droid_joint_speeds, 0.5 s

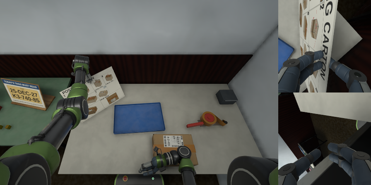R joints 5 -29 96 87 -106 83, 166 -22 178, -33 75 -57, -9 -63 -77, 14, tips 0 -16 146, 12 15 147, -12 16 147. L joints 11 44 45 -21 -54 -146, 756 384 256, 0 0 -100, 79 61 0, 1, tips 0 8 145, 12 -10 147, -12 -10 146. Torso joints 783. Base. Head 0 55. Camera 106 1 1018, 57 0 -82, 0 -100 0

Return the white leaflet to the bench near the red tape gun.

[0.00, 0.00, 0.00, 0.00, 0.00, 0.00, 0.89, 0.000, 0.000, 0.000, 0.000, 0.000, 0.000, 0.000, 0.000, 0.000, -0.04, -0.23, 0.58, 0.16, -0.52, -0.14, 1.00, 0.000, 0.000, 0.000, 0.000, 0.000, 0.000, 0.000, 0.000, 0.000, 0.000, 0.000, 0.000, 0.000, 0.00, 0.00]
